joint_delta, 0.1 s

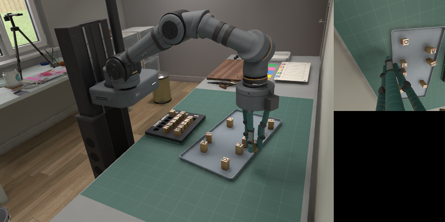R joints 41 -37 54 58 -23 79 37, 664 -142 84, 1 -1 -100, -90 -44 -1, 24. Torso joints 738. Base. Camera 791 -808 546, -48 76 -44, 87 48 -11

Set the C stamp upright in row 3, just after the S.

R602350419645526430572490
